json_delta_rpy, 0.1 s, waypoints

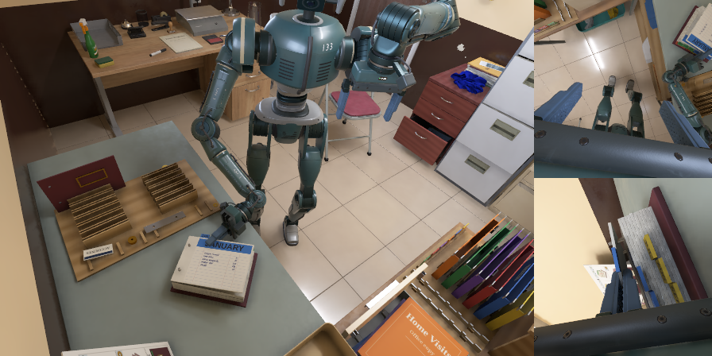R 602 -296 72, 73 -67 -10, 0 15 -99, 3. L 492 86 489, 0 0 -100, 0 -100 0, 110. Base. Camera 1090 -203 889, -68 8 -73, 4 100 8

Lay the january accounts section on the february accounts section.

{"right": {"position": {"x": -1.4, "y": -0.1, "z": -3.7}, "rotation": {"roll": 0.3, "pitch": -0.1, "yaw": 0.0}, "grip": 0.00}, "left": {"position": {"x": 0.0, "y": 0.1, "z": 0.0}}, "base": {"forward": -0.5, "left": -0.4, "turn_left": 0.0}}
